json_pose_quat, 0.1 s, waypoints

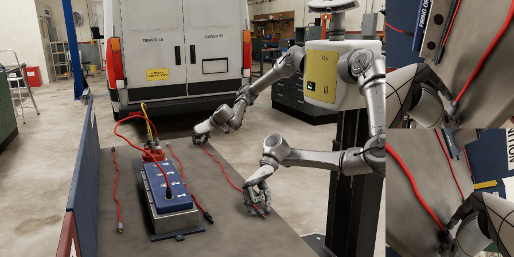R 571 -382 15, -1 -57 -82, 100 -1 0, 18, tips 15 27 134, 16 75 136, 6 47 80, -11 43 71. L 574 350 15, 1 58 -82, -100 1 -1, 18, tips 15 -27 134, 16 -75 135, 7 -47 80, -11 -43 71. Base. Camera 1011 1220 604, -23 -93 -29, -96 26 -5
{"right": {"position": [0.571, -0.382, 0.015], "rotation": [0.211, 0.679, 0.670, -0.213], "gripper": 0.018, "thumb": [0.015, 0.027, 0.134], "index": [0.016, 0.075, 0.136], "middle": [0.006, 0.047, 0.080], "ring": [-0.011, 0.043, 0.071]}, "left": {"position": [0.574, 0.350, 0.015], "rotation": [0.216, -0.672, 0.676, 0.211], "gripper": 0.018, "thumb": [0.015, -0.027, 0.134], "index": [0.016, -0.075, 0.135], "middle": [0.007, -0.047, 0.080], "ring": [-0.011, -0.043, 0.071]}, "base": [0.000, 0.000, 0.000]}

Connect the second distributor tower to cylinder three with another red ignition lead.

{"right": {"position": [0.571, -0.382, 0.014], "rotation": [0.211, 0.676, 0.673, -0.213], "gripper": 0.016, "thumb": [0.015, 0.029, 0.134], "index": [0.016, 0.072, 0.136]}, "left": {"position": [0.574, 0.350, 0.013], "rotation": [0.214, -0.675, 0.673, 0.212], "gripper": 0.017, "thumb": [0.015, -0.029, 0.134], "index": [0.016, -0.074, 0.135], "middle": [0.006, -0.047, 0.079], "ring": [-0.011, -0.043, 0.070]}}
